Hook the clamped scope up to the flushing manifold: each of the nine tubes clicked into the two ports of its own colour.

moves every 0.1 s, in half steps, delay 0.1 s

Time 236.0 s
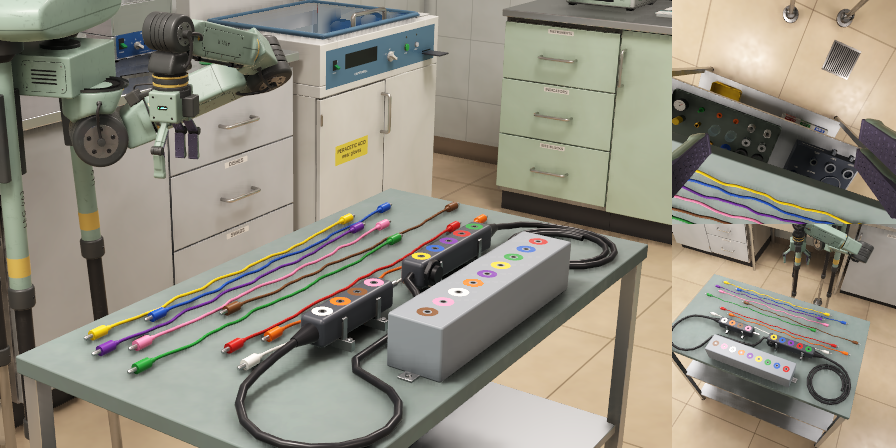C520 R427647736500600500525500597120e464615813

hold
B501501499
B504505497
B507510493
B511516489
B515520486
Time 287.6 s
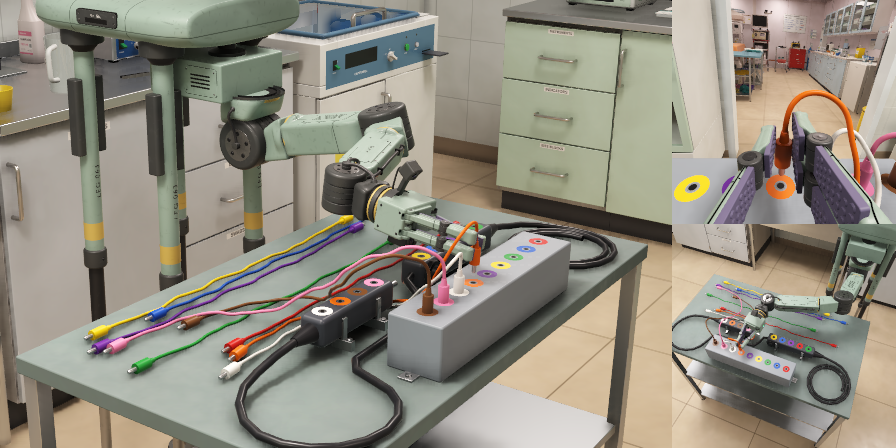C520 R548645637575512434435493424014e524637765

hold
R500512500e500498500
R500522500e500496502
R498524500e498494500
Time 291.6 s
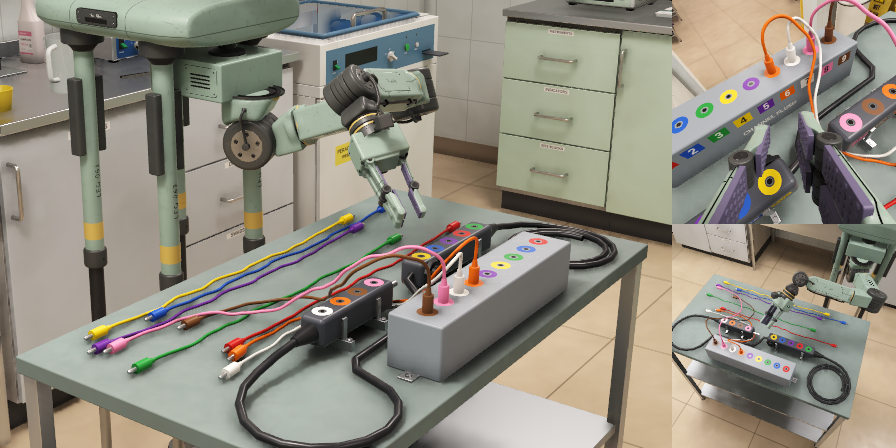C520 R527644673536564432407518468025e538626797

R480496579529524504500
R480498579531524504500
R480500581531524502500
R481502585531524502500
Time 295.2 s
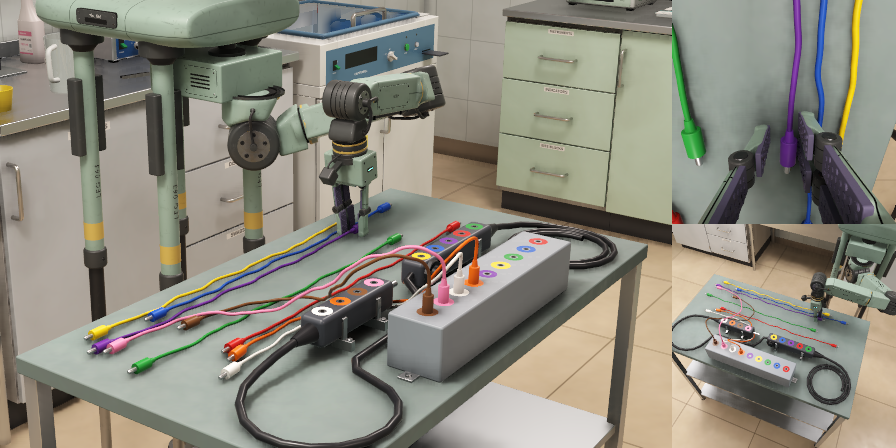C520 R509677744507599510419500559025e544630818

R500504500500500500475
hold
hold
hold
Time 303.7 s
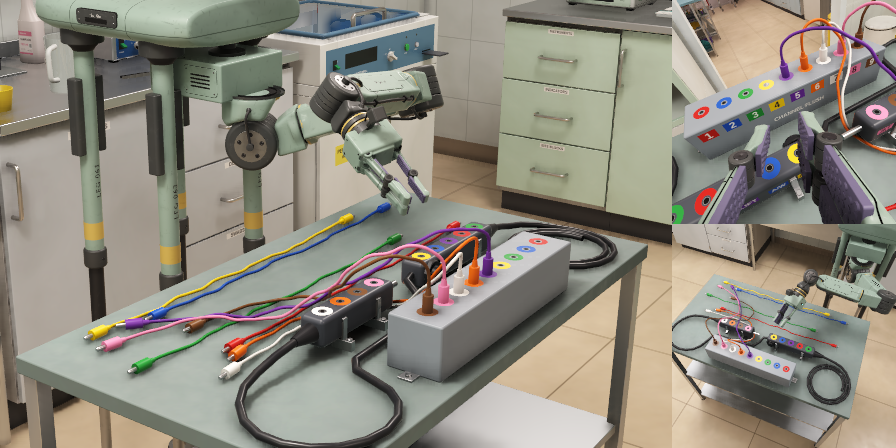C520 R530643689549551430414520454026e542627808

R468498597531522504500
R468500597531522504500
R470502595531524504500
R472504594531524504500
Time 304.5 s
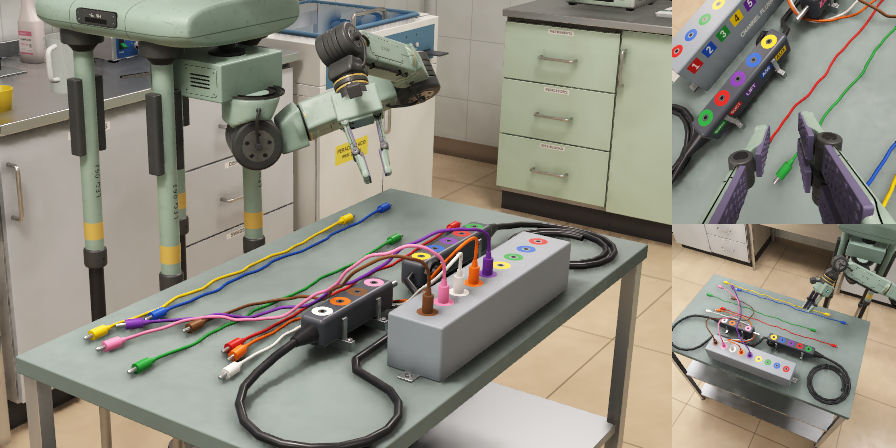C520 R517644728525580445404528497026e542627835

R473508574533522504500
R475510570533522504500e492488519
R476512564533522504500e492484513
R477512557533520504500e494488503
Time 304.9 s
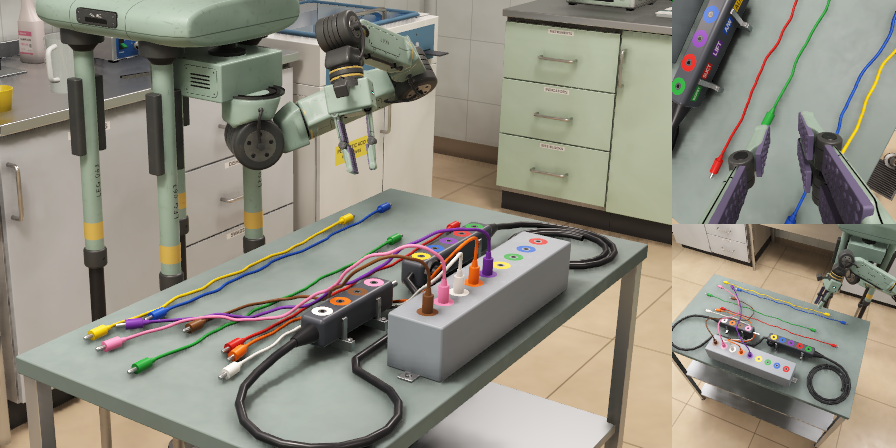C520 R511646744517591462405525518026e541626840

R480512553533520504500
R484512546533520504500
R485512542533520504500
R486514534533520504500
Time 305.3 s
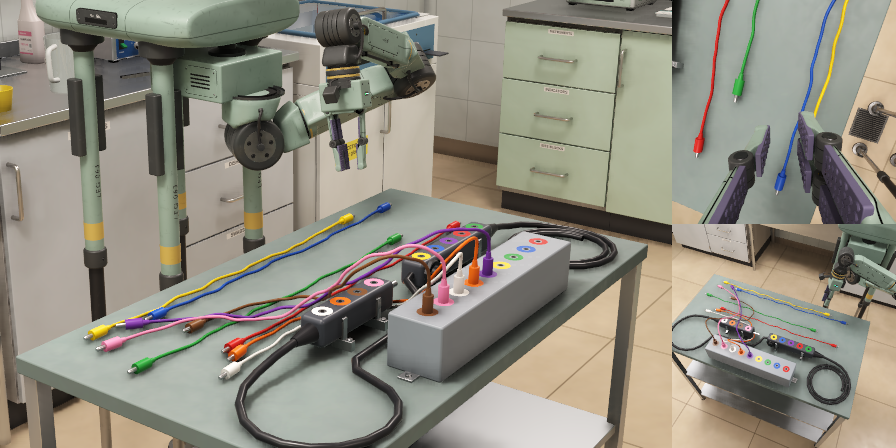C520 R507649754510598482409517537026e540624840

R487514528535520504500
R492514519532518502500
R496514513531518502500
R499510506520512501500
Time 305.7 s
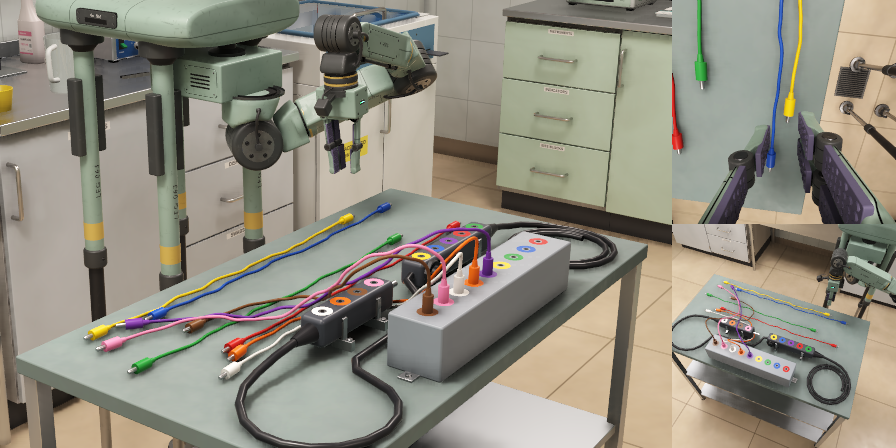C520 R505652760508600504415504552026e540621834

hold
hold
hold
R489544491500504502500
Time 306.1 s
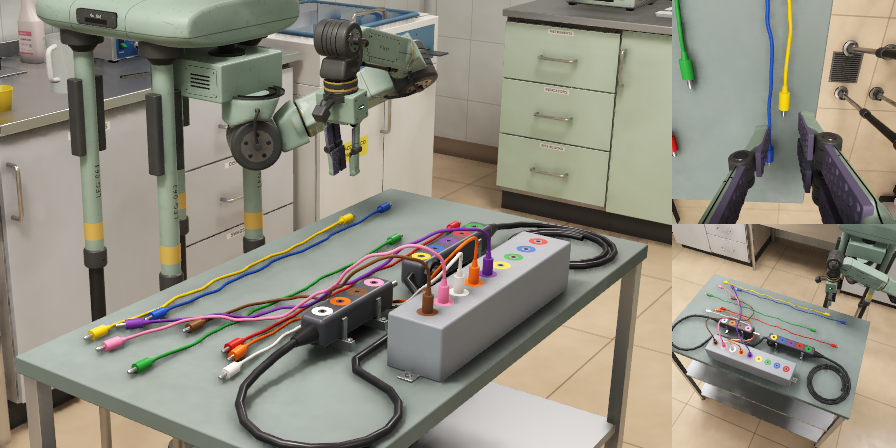C520 R505652760507599510417500555026e540620831

R480586484500510502500
R484596486e508516499
R493576495498502500500e498498514
R498556500e502506514
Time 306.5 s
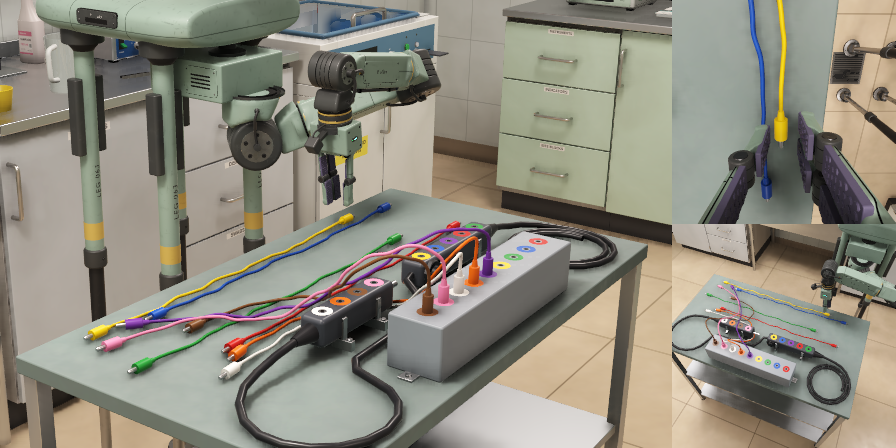C520 R502668758507599510419500559026e541624829

R500542502e505514507
R498522502
R495508505
R493502505
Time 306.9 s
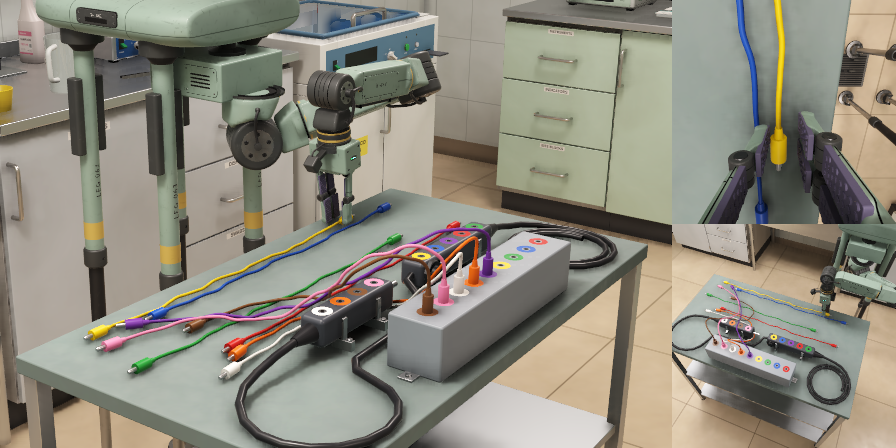C520 R502676758507599509419500559026e542625831

R493500505
R496502502
R498506502
R500508500
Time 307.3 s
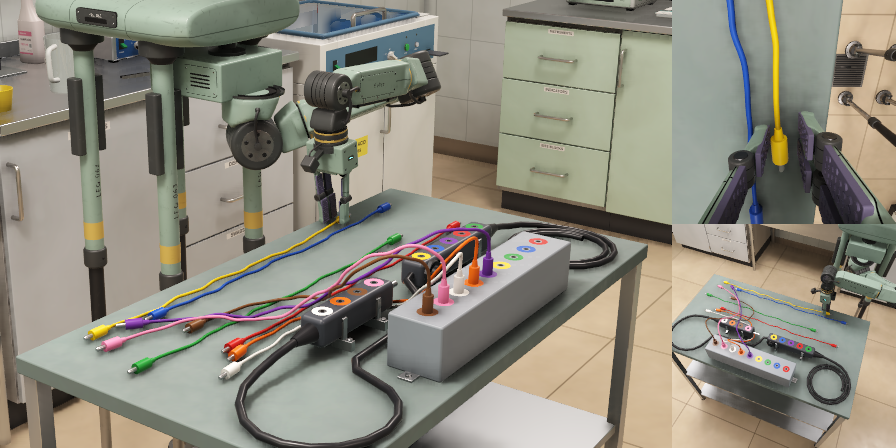C520 R501676759507599509419500559026e542625831

R500506500
R500504500
R500504500500500500475
hold
hold
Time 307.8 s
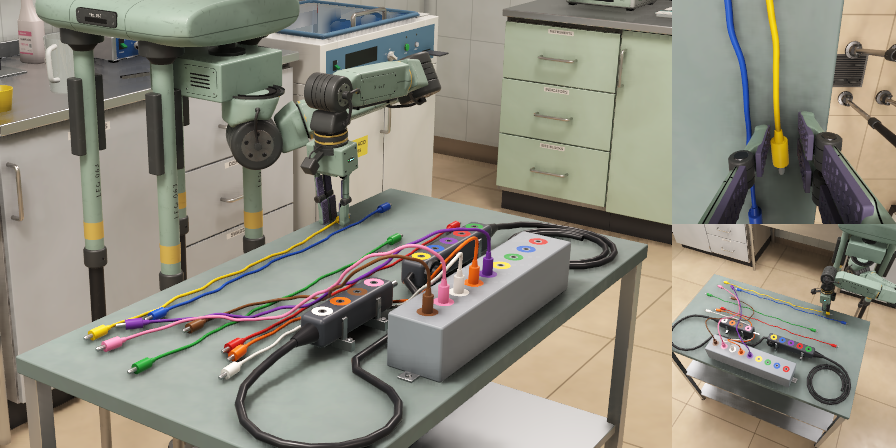C520 R500677759506599509419500559024e542626831

hold
hold
hold
hold
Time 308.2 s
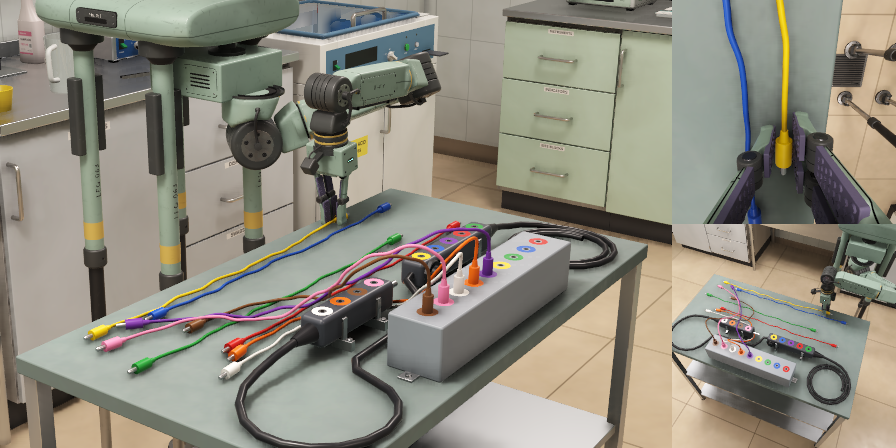C520 R500677760506599509419500559015e542626831

hold
hold
hold
R502482498
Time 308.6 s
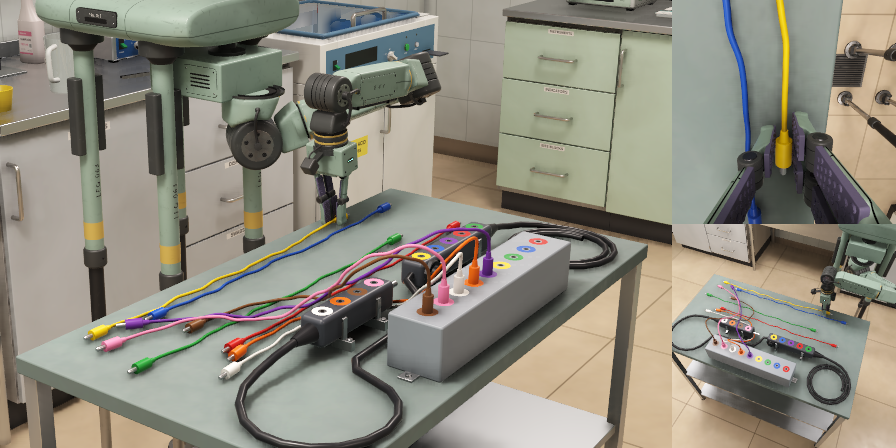C520 R500677760506599509419500559014e542626831

R501458496498498498500
R506432485490488499500
R514418470480478499500
R524418449476472499500
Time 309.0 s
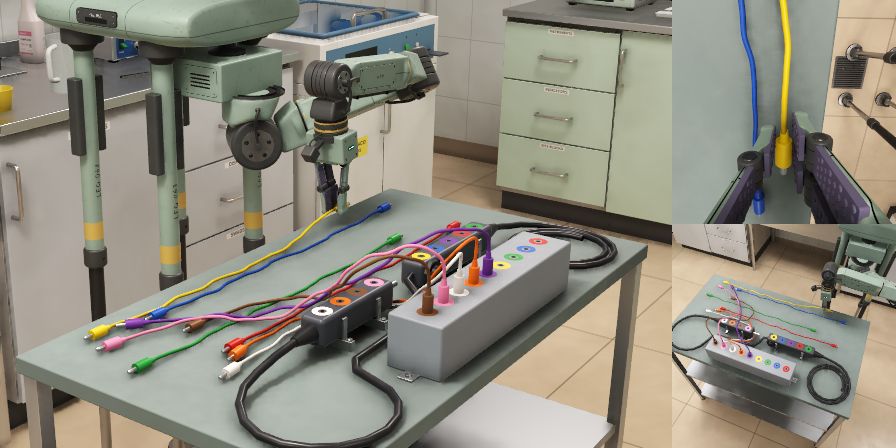C520 R501669758507600506417502556014e541623832

R530428432474472499500
R536438417474472499500
R539448412471472498500e495486472
R543456410471472498500e507510457
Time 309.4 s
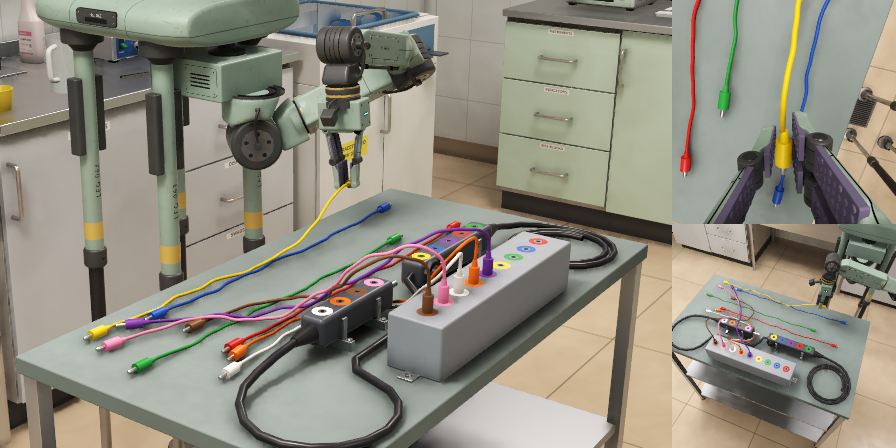C520 R506655747507599492409510539014e538617830

R545464410471472498500e510516454
R547470409471472498500e505508459
R545472410471472496500e508520455
R547476409471472496500e508522453
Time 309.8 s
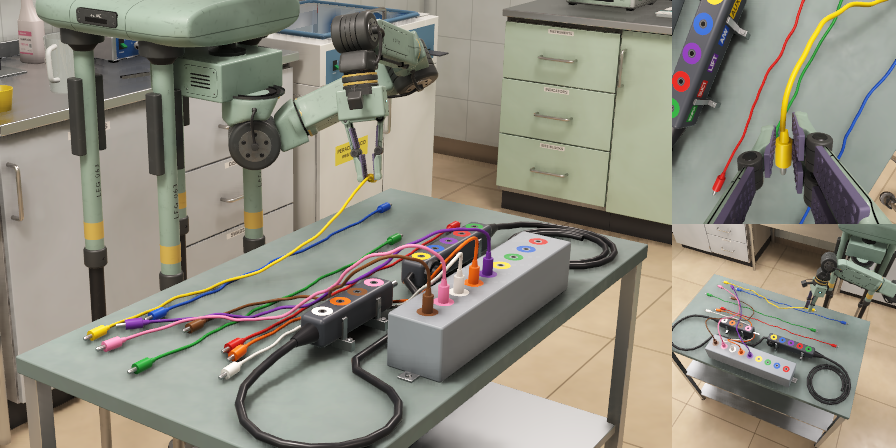C520 R516645725512595473402517514014e539618821

R547482411471472496500
R548482415471474494500e503516461
R550484415471474494500e504526455
R550490415471474494500e503524457
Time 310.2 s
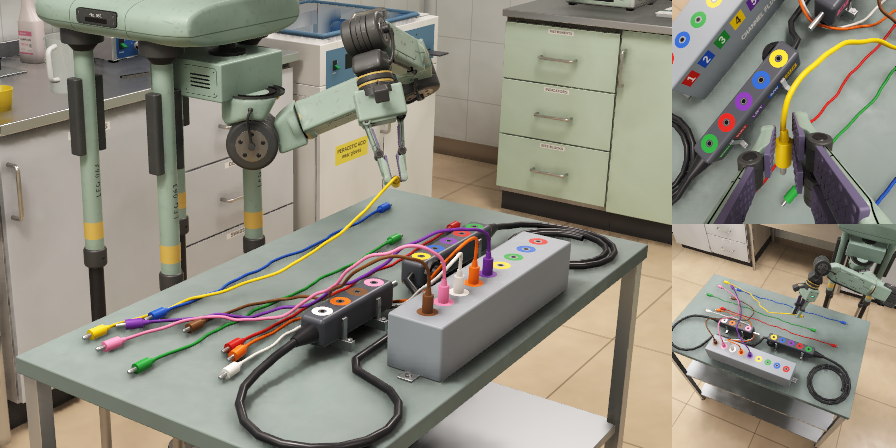C520 R526640706522588457403520491014e540621811

R548492419471474492500
R547494424468474490500
R547496426468474490500
R547498428468474490500
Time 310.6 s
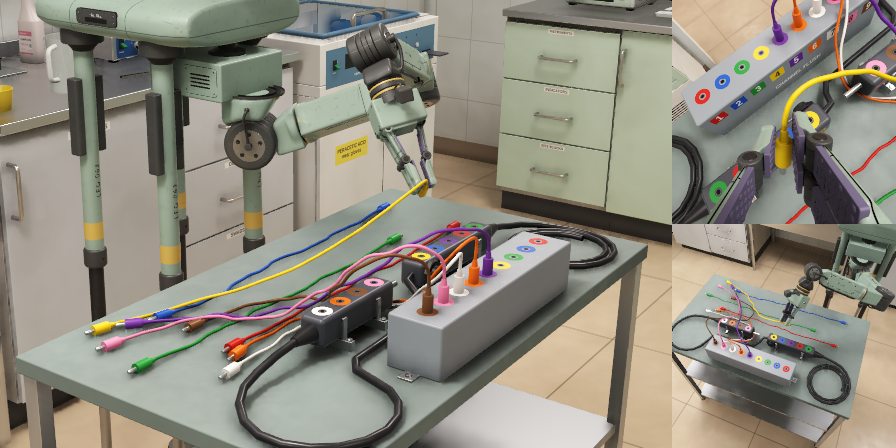C520 R536638689536576446407520468014e539624803

R545500428470476490500
R544504434470476488500
R543506438470476486500
R539508443470478486500
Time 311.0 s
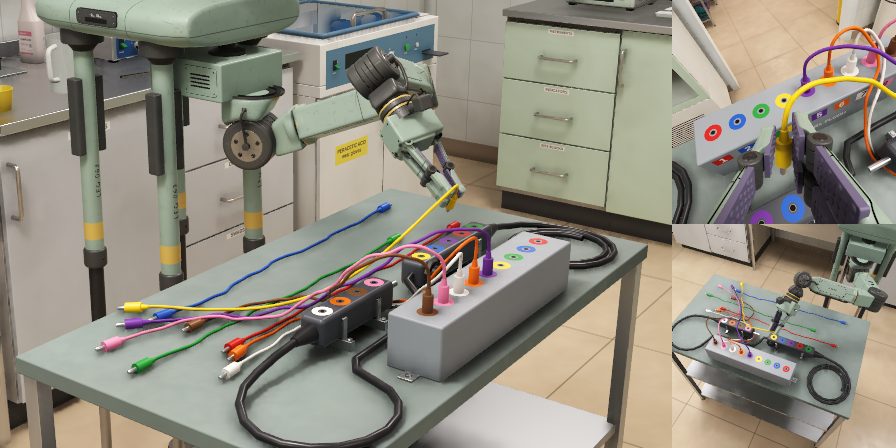C520 R546637674551561439417517448014e538625795

R538510447470480486500
R534514451468480486500
R533518456468480484500
R528520464468482484500e494528467
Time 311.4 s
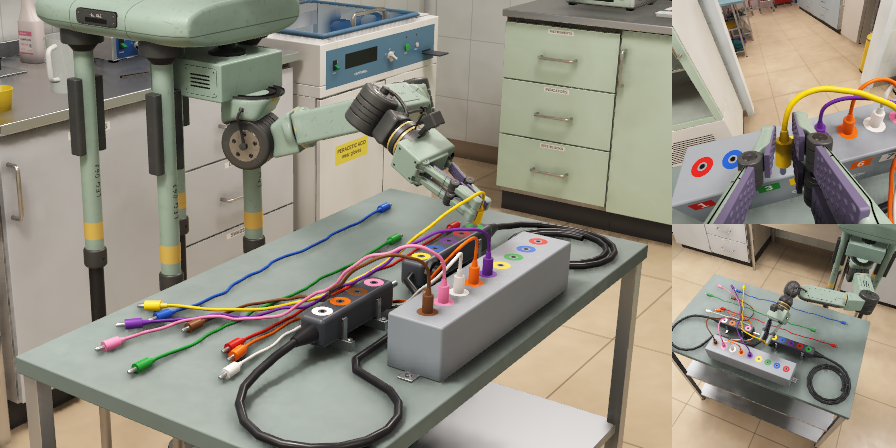C520 R555639663566541437428512432014e536630787

R525522471468482484500e492526467
R519524477470482484500e490524469
R514526482472484485500e488516469
R507516491481490492500e492506483
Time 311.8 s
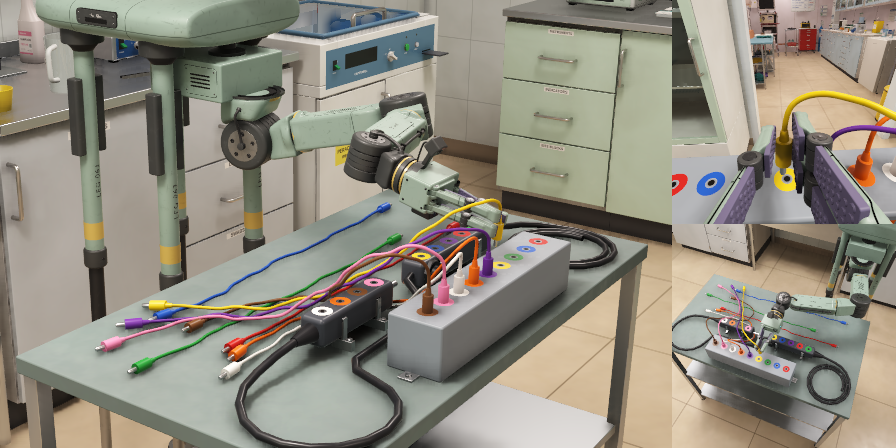C520 R560643656578519440439502421014e534636780

R502504500492496497500e498500496
hold
R500500500
R500504498
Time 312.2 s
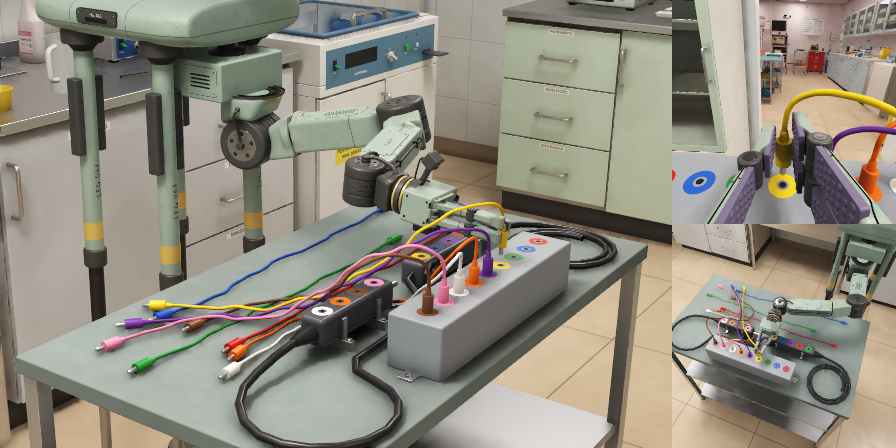C520 R561645655581510442442497418014e533636778

R500512498502502502500e498494498
R500522498502502504500e498492500
R502522500e498492500
R500520500e498494498
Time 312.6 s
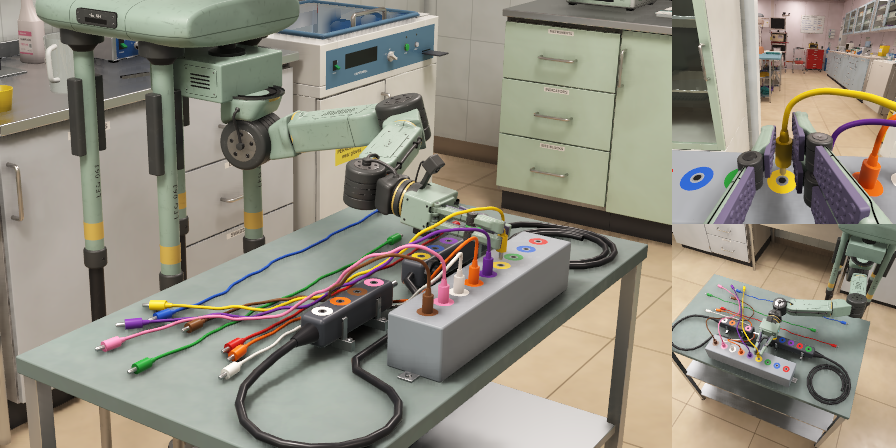C520 R561648655581512442442497419014e533636778

R500522500e498496498
R500526500502500502500e500504498
R502534500
R502540498505500505500
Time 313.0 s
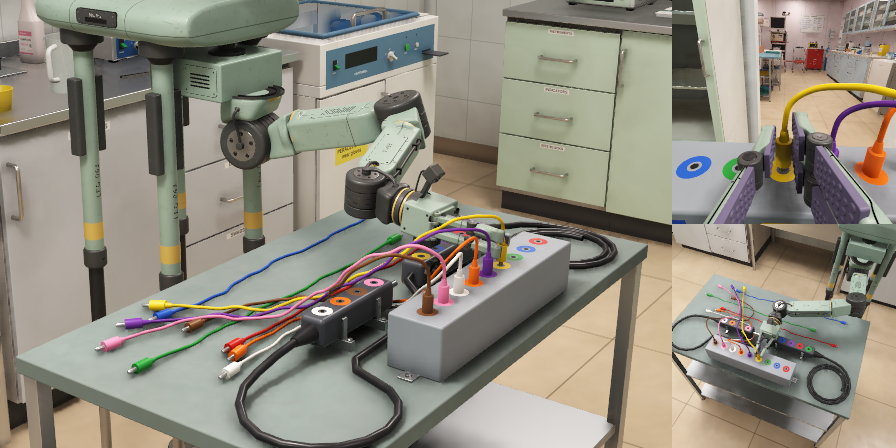C520 R561651655581512442442497419014e533635778

R504548498507500507500
R504554498507500509500
R504550498507500509500
hold
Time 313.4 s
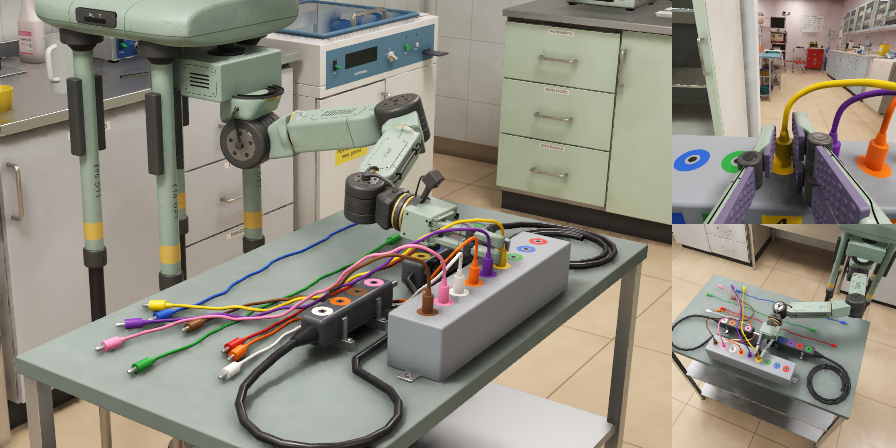C520 R561653655581511442442497419014e533637777

hold
R502522498505500505500
R502500498502500502500
R500494500
R500494500500500500511
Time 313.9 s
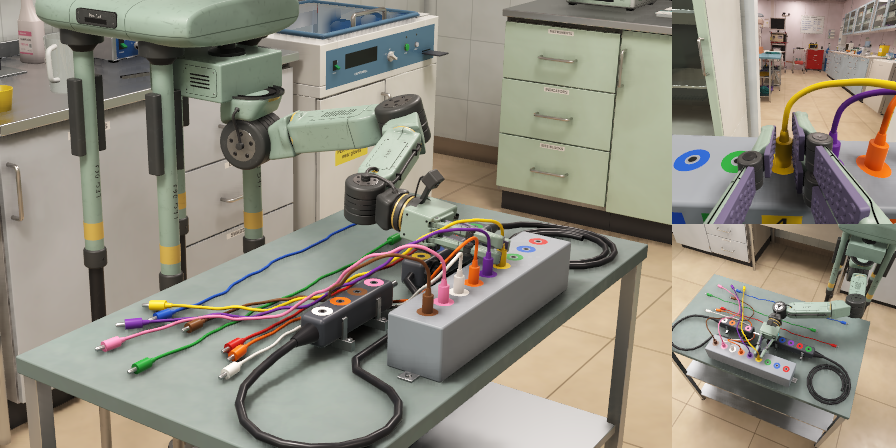C520 R561653655581511442442498419014e533636777

hold
hold
hold
hold
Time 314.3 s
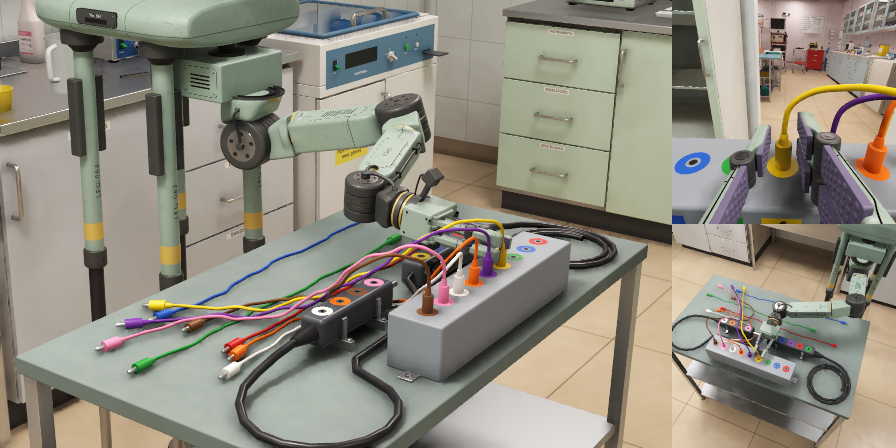C520 R561652655581511442442497419026e533636777

hold
R487498510
R471494522502502502500
R454484536512510502500e508462535
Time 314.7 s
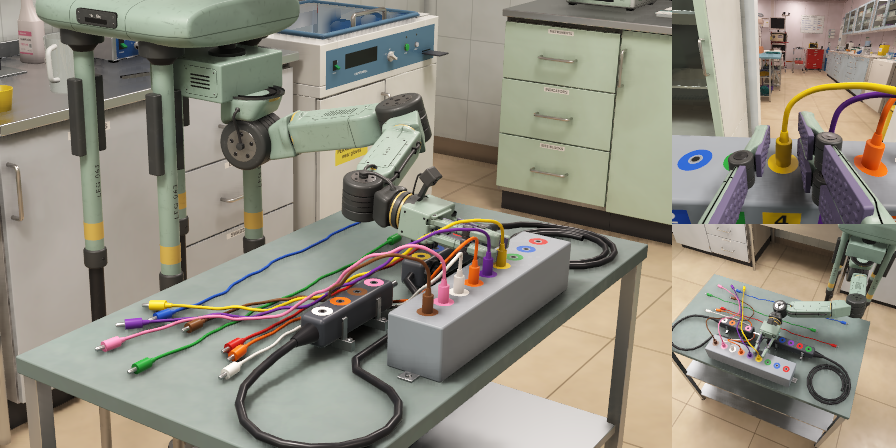C520 R559652656580511442442498419025e533636778

R447476545523516505500e509444553
R446474555529520506500
R449478559533522508500e515462569
R457482562531520508500e522492566
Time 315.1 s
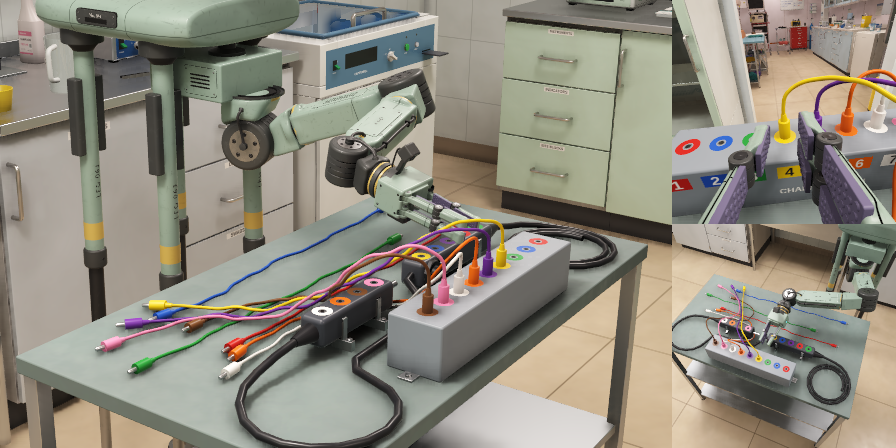C520 R548647666573524435432508427026e535626788

R462484565531522508500e524510563
R468488567531522506500e522512562
R472490566531522506500e519516556
R474492566531522506500e513506555
